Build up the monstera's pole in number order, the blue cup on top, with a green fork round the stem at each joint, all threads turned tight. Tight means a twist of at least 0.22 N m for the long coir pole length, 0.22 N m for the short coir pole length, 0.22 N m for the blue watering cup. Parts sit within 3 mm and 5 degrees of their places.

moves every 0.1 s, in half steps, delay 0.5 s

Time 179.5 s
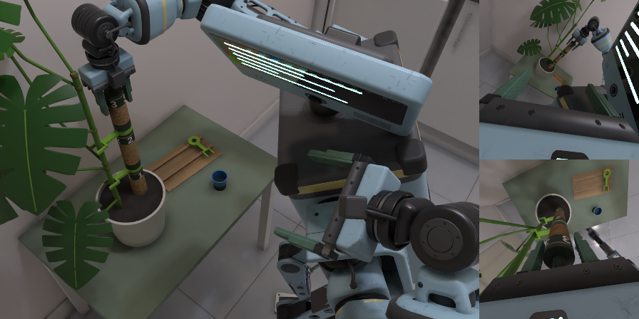C550 R429682444500600500554500584056e487639494 L522625342433547557541459581110e555655257

hold
hold
R500500500502500501484
hold
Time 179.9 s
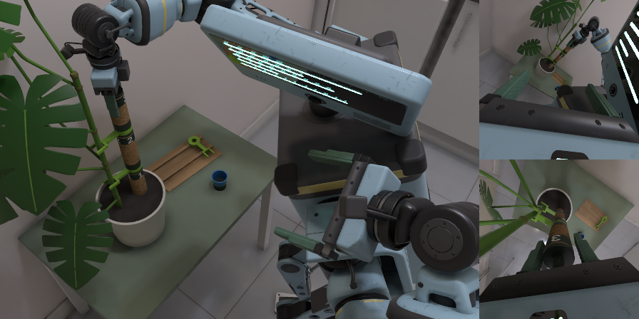C550 R429681443500600500479500598056e486642494 L522625342433547557541459581110e555655257

R500500500500500500500
R500500500500500500495
hold
R500500500500500500495
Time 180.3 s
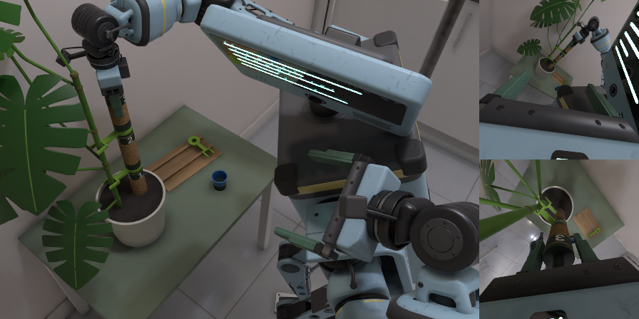C550 R430682443500600500469500595048e486642494 L522625342433547557541459581110e555655257

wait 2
R500500500498546499500e504490501
R500502500498590499500
R500502500498608499500
R500502500498608499500
R500502500498608499500
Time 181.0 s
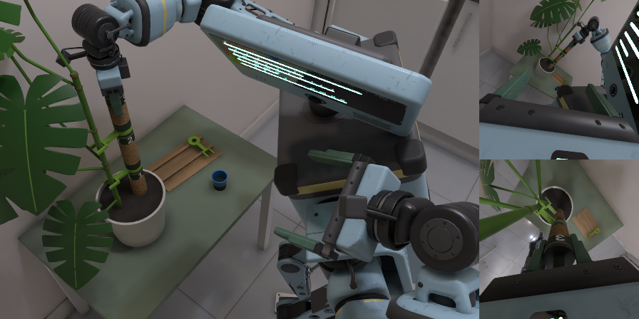C550 R430682443500600501469499595044e486642494 L522625342433547557541459581110e555655257

R500502500498606499500
R500502500498608499500
R500502500498610499500
R500502500498608499500
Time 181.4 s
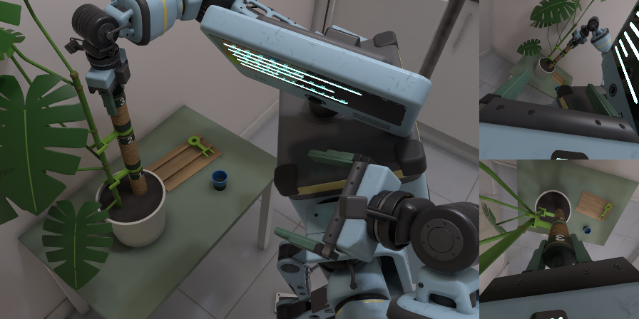C550 R429682443500600501541499591044e487640494 L522625342433547557541459581110e556655257

R500502500498608499500e507482497
R500502500498608499500
R500502500498602499500
R500502500500562500500
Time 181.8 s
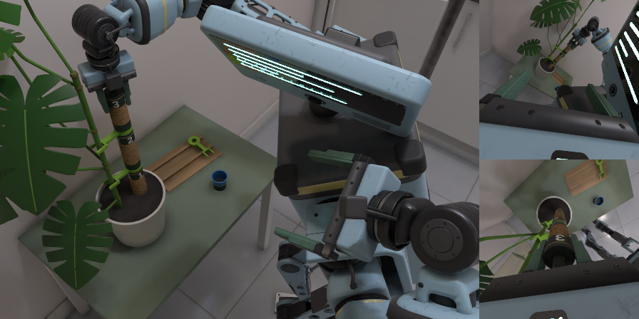C550 R430682444500600501594500533044e487638493 L522625342433547557541459581110e556655257

R500502500500522500513
hold
hold
hold
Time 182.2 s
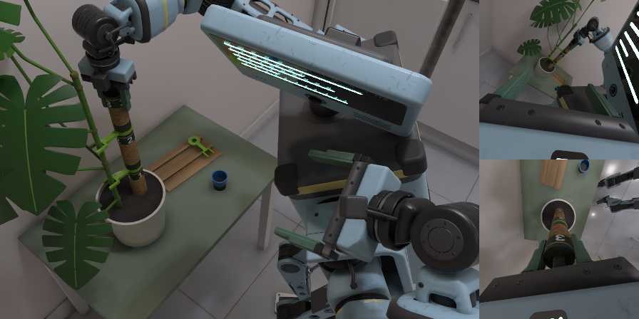C550 R429682444500600501590500456044e489634493 L522625342433547557541459581110e555655257

R500498500500492500500
R500500500500456500500
R500500500500414500500
R500500500500396500500
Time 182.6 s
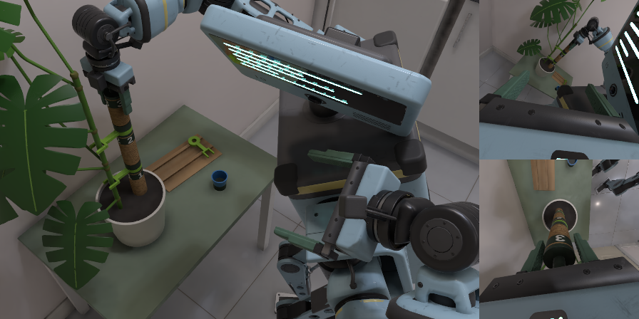C550 R429682444500600501585500447057e489634493 L522625342433547557541459581110e555655257

R498498499499394502500
R500500500499392502500
R500500500500392500500
R499500502502392501500
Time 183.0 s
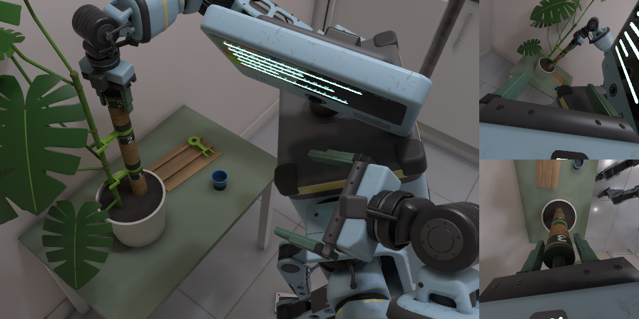C550 R430682444500600501597500478057e488635493 L522625342433547557541459581110e555655257

R500500500502392501500e499506502
R500500500500392500500
R500500500500392500500
R500502500500394500500
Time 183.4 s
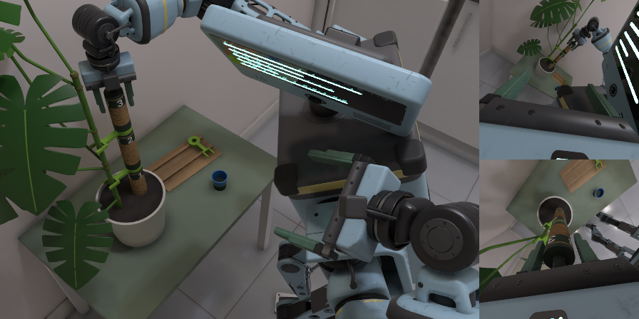C550 R430682443500600500583500555057e487639494 L522625342433547557541459581110e555655257

R500500500499400502500
R500500500499438502500
R499500502500478500500
hold
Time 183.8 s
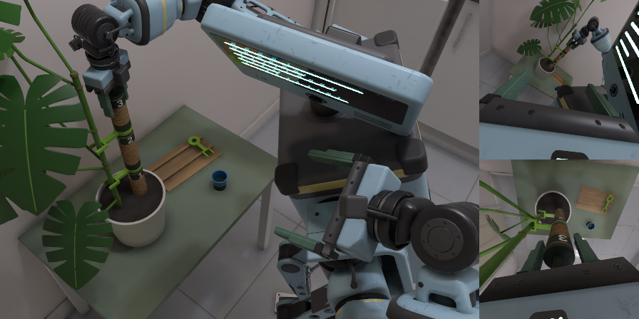C550 R430682443501600500517500599057e486641494 L522625342433547557541459581110e555655257

R500500500500500500484
hold
hold
R500500500500500500495
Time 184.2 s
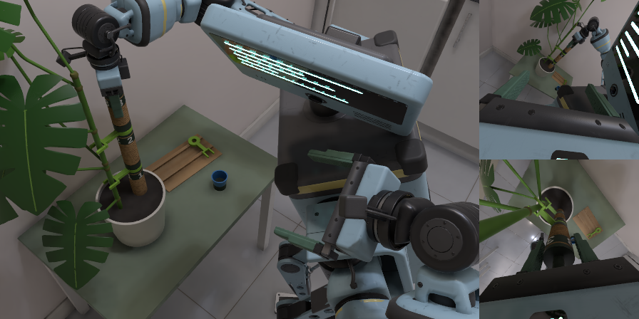C550 R429682444500600500469500595057e486643494 L522625342433547557541459581110e555655257

R500500500500508500500
R500500500500546500500
R500500500500586500500e506484499
R500500500500604500500
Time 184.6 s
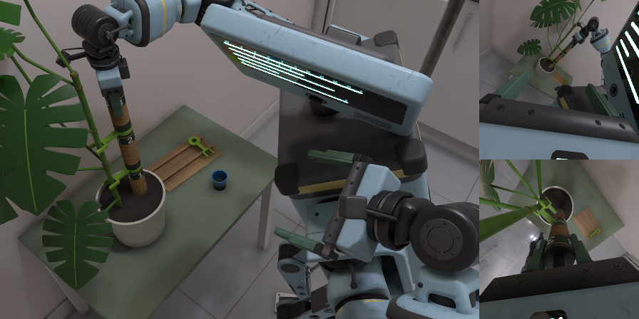C550 R429682443500600500469500595044e486643494 L522625342433547557541459581110e555655257

R500500500500608500500
R500500500498606499500
R500500500498608499500
R500500500498608499500
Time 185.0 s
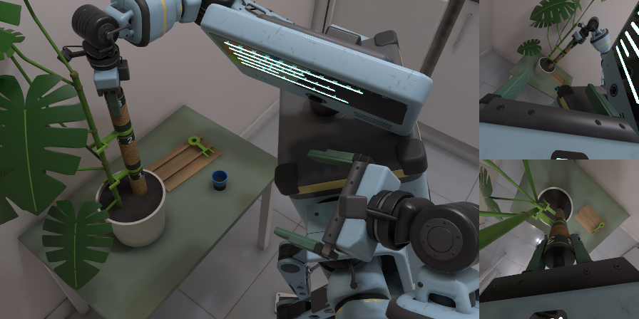C550 R429682443500600500502500600043e486641494 L522625342433547557541459581110e555655257

R500500500498608499500
R500500500498608499500
R500500500498608499500
R500500500498606499500
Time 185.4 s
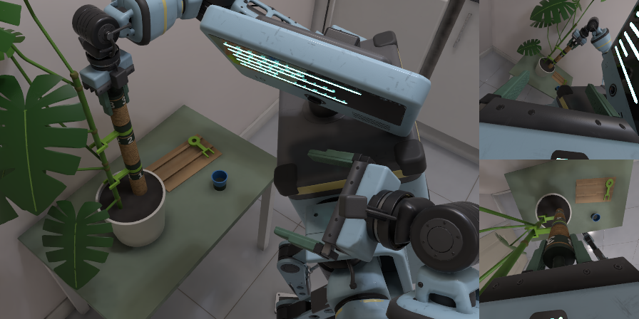C550 R429682444500600500574500567043e487639494 L522625342433547557541459581110e556655257

R500500500498600499500e505484496
R498500499498564499500
R498500499500522500513
hold
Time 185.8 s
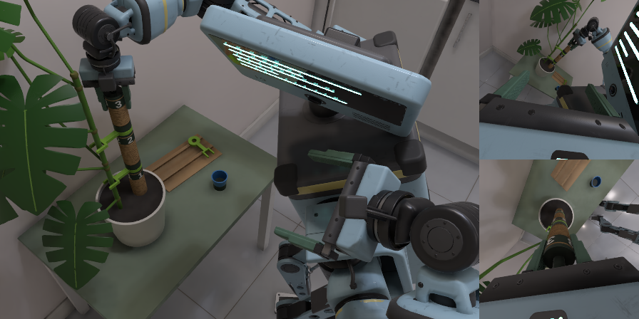C550 R429682444500600500600500492043e488636494 L522625342433547557541459581110e556655257

R500500500498500499500
hold
hold
hold
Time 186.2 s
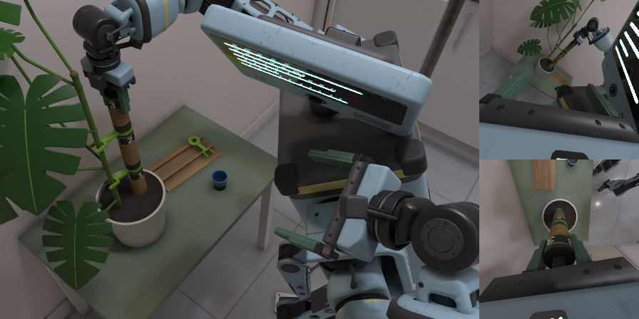C550 R429682444500600500585501447052e489634493 L522625342433547557541459581110e555655257

hold
R500500500500458500500
R500500500502414501500
R500502500502400501500
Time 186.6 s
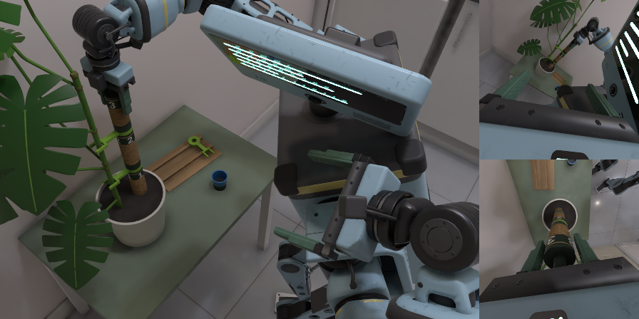C550 R429682444500600500585500447056e489634493 L522625342433547557541459581110e555655257

R500500500500400500500
R500500500500398500500
R500500500500400500500
R500502500502400501500e499506502
R500500500500400503500
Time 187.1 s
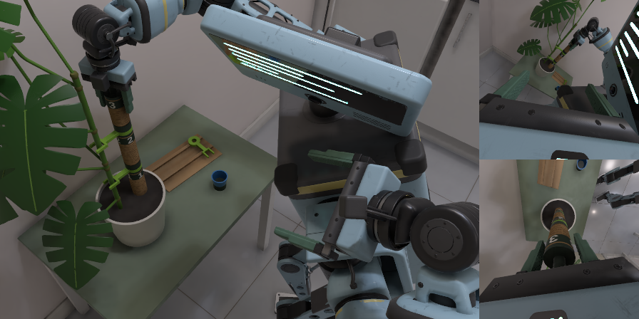C550 R429682443500600500599500485056e488636493 L522625342433547557541459581110e555655257

R500498500499398502500
R499502502500400500500
R499500502500400500500
R500500500502406501500
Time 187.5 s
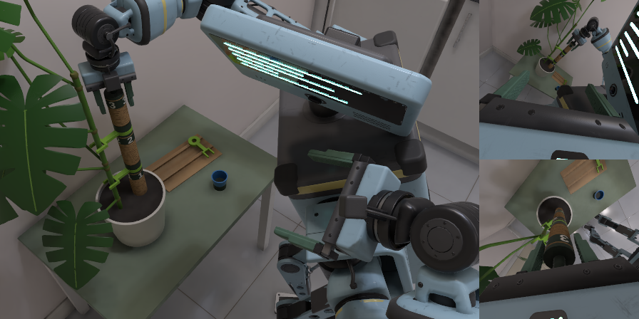C550 R430683443501600500582499557056e487639494 L522625342433547557541459581110e555655257

R501500498500442500500
R501500498500480500500
hold
R500500500500500500484
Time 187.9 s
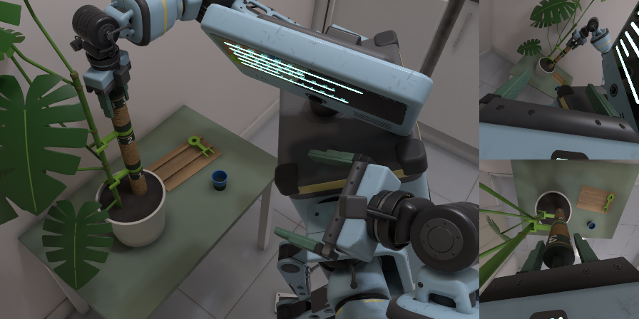C550 R429683444500600500519500598056e486642494 L522625342433547557541459581110e555655257

hold
hold
R499500502500500500494
R499500502500508500500
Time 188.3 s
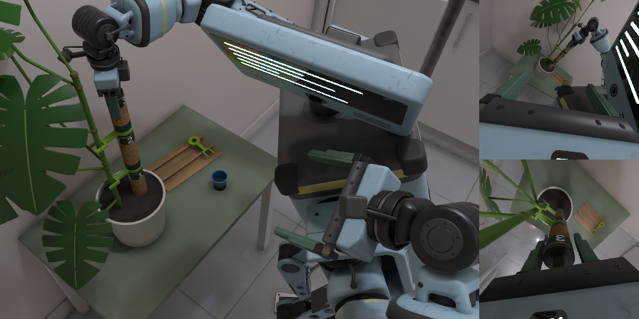C550 R430682443500600500483500599056e486642494 L522625342433547557541459581110e555655257

R500500500500544500500
R500500500500580500500e506484499
R500500500500596500500
R500500500500600500500
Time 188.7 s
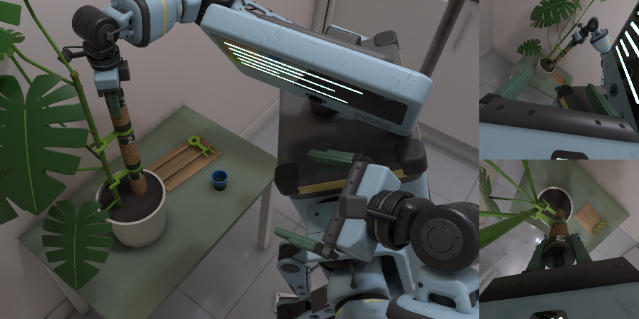C550 R430682443500600500483500599044e486642494 L522625342433547557541459581110e555655257

R500500500498602499500
R500500500498602499500
R500500500498602499500
R500500500498600499500
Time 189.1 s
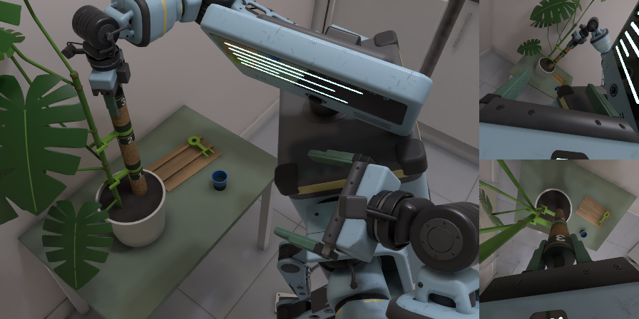C550 R430683443500600500524500597044e486640494 L522625342433547557541459581110e555655257

R500500500498600499500
R500500500498602499500
R500500500498600499500
R500500500498594499500
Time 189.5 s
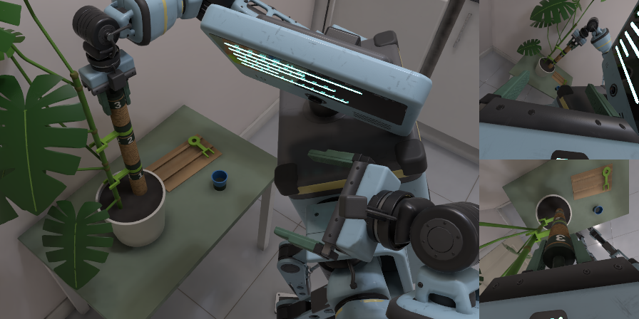C550 R429683443500600501585500553044e487638494 L522625342433547557541459581110e555655257

R500502500500562500500e505486496
hold
R500500500500506500500
hold
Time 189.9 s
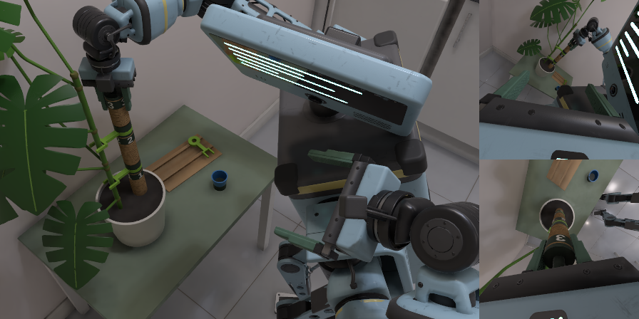C550 R430683443500600501598500481044e488636493 L522625342433547557541459581110e555655257

R500500500500502500515
hold
hold
hold
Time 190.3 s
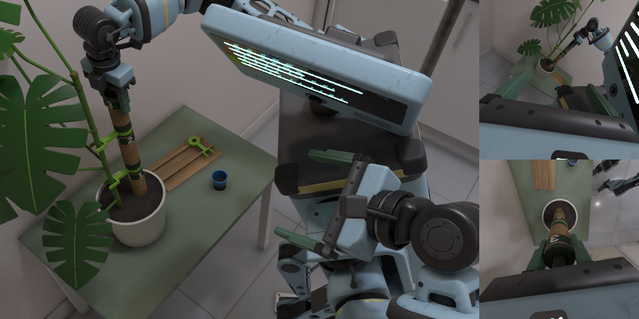C550 R429683443500600500585500447043e489634493 L522625342433547557541459581110e555655257

hold
hold
R500500500500454500500
R500500500500408500500
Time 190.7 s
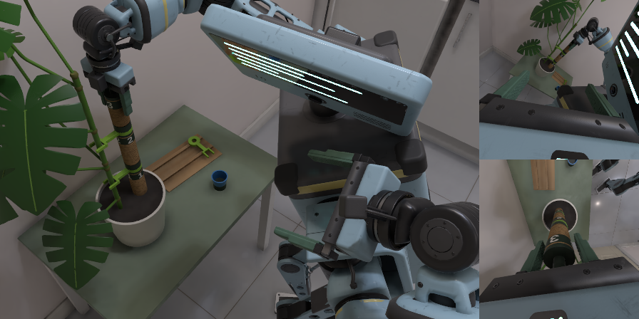C550 R429683443500600500585500447058e489634493 L522625342433547557541459581110e555655257

R499500502500390500500
R500500500500390500500
R500500500502392501500
R498500503499396502500
R483500517500428500500
R468498534500462500500
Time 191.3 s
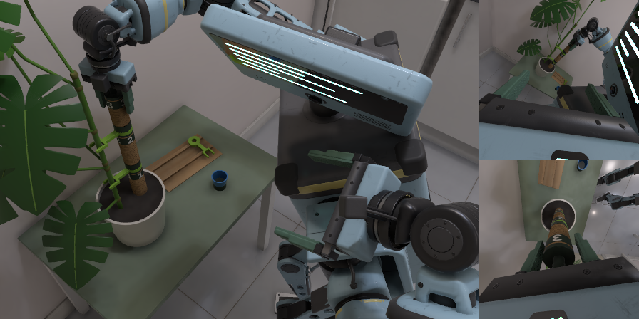C550 R430683443500600500599500488058e488637494 L522625342433547557541459581110e555655257

R462500549499472502500
R467502557500470503500
R483508554502468504500
R501514547503464507500
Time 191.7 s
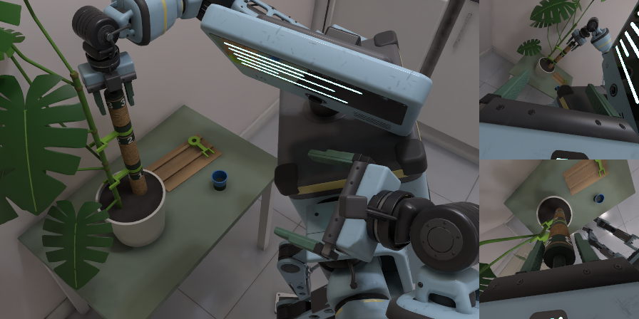C550 R429683444500600500579500561058e487640494 L522625342433547557541459581110e555655257

R510518544503464507500
R515518540503464507500e522506548
R519520538501464506500e526508550
R519522538501464506500e528510550
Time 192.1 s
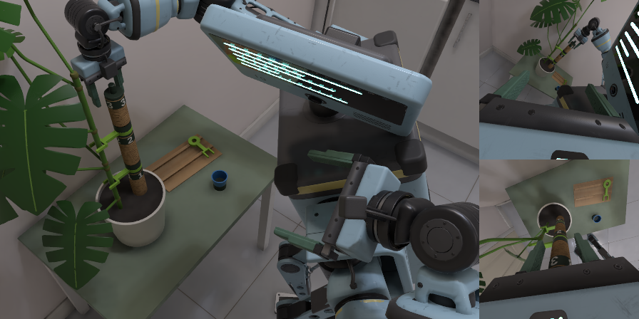C550 R422683455499600500563500578058e487642497 L522625342433547557541459581110e555655257

R521526537501464506500
R522532538501464506500
R522534538500464507500
R522544538500464507500
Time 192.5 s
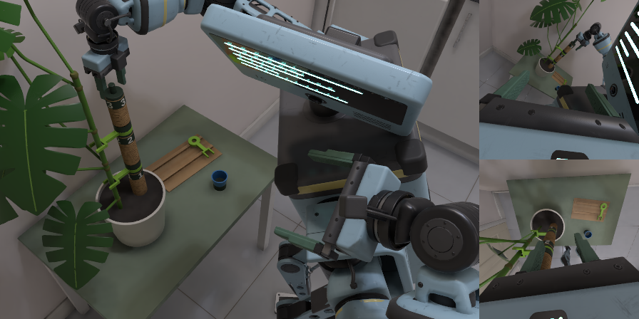C550 R424687464495600501539501592058e492644508 L522625342433547558541459581110e555655257

R522548538498464506500
R522554538497464505500
R522556538497464505500
R522560538498464506500
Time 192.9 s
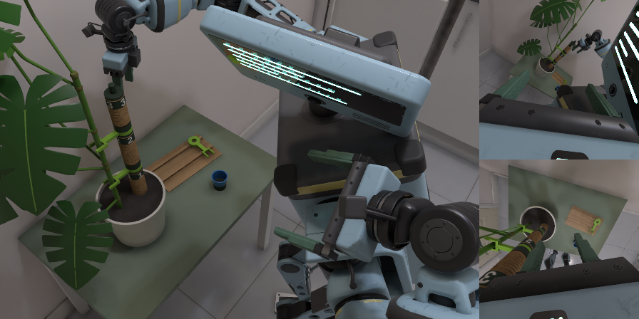C550 R429693473490600499512502599058e499648519 L522625342433547558541459581110e556655257

R523562536495464507500
R522564535495464507500
R522566535497464505500
R522568535495464504500e539524525
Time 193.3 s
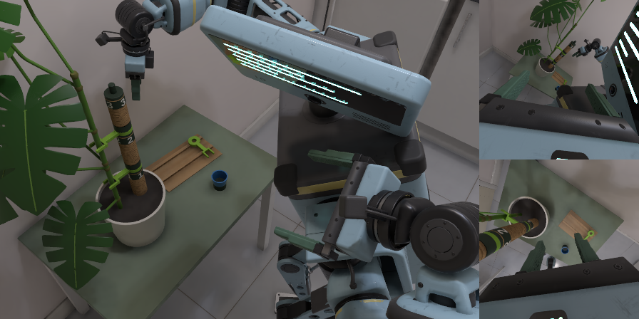C550 R434704481487599494484503599058e507656529 L522625342433547557541459581110e555655257

R521568532494464505500
R521566532494464505500
R523570533495464504500
R520568534494464505500
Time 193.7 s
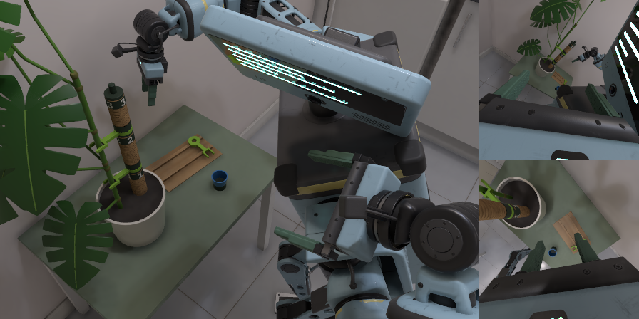C550 R439718489485598487457505590058e515664536 L522625342433547558541459581110e555655257

R521568532494464505500
R523568533494464505500
R521566532494464505500
R523568533495464507500
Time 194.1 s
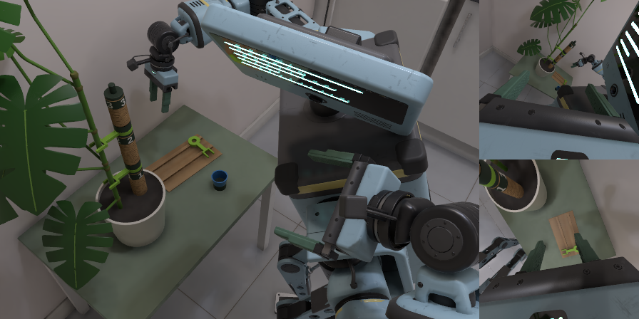C550 R444733496486597479434507575058e523670540 L522625342433547557541459581110e555655257

R523568533495464507500
R522568535494464505500
R523570533495464504500
R524572535495462507500e490526493
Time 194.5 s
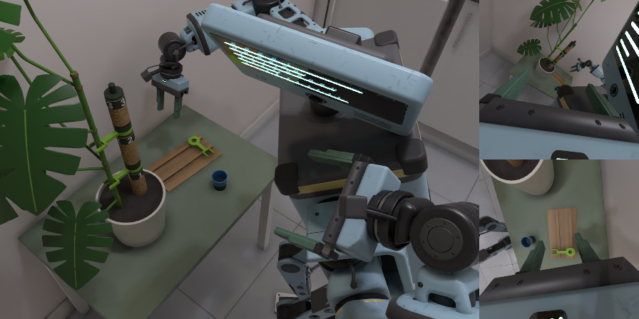C550 R450748504490595471416507553058e527676541 L522625342433547557541459581110e555655257

R523572536495462507500
R524572539495464507500
R524572535494466505500
R523570533495468504500
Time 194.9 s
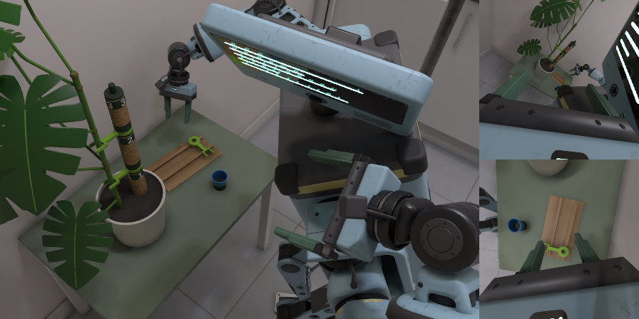C550 R455763511495593464404506528058e527682541 L522625342433547557541459581110e555655257

R517552527498476503500
R512532518498484503500
R507516507
R502508504502496501500
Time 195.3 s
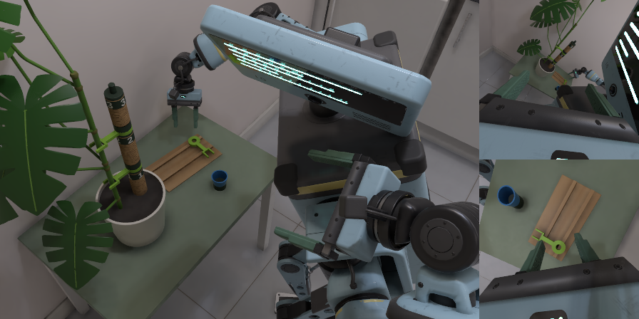C550 R460779519502591460400503501058e524689538 L522625342433547557541459581110e555655257

hold
hold
hold
R502520494
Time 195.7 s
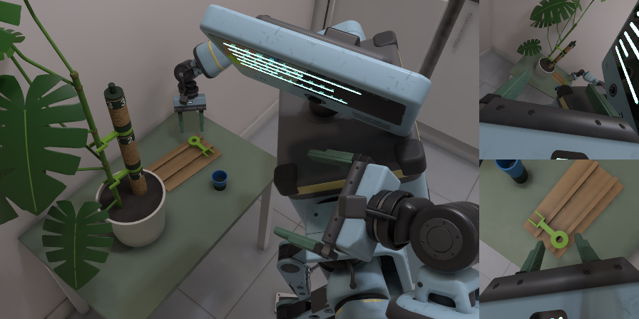C550 R464789524507590457401500485058e522695535 L522625342433547557541459581110e555655257

R503538490
R503542490
R501534496
R501530498
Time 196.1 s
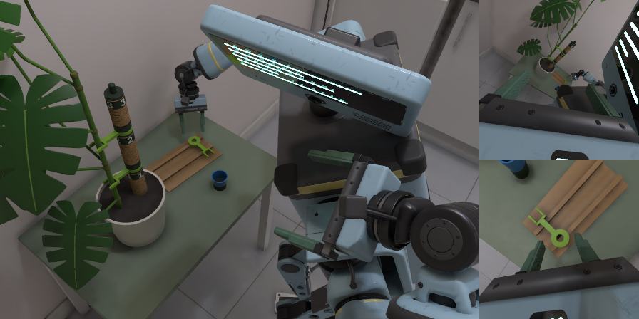C550 R464790524507591458401500483058e522695535 L522625342433547557541459581110e555655257

R500524500
R500514500
hold
R500502500
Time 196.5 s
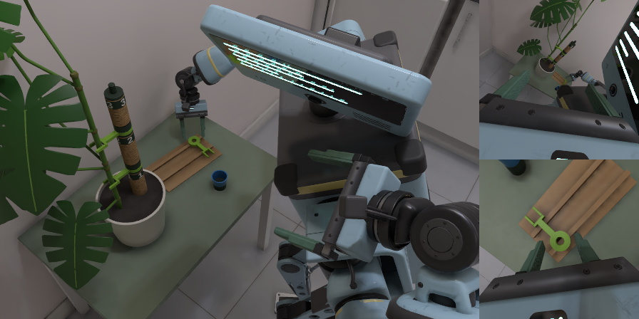C550 R465797522507591458401500483058e520700531 L522625342433547557541459581110e555655257

R500500500500500500481
R500500500
hold
hold
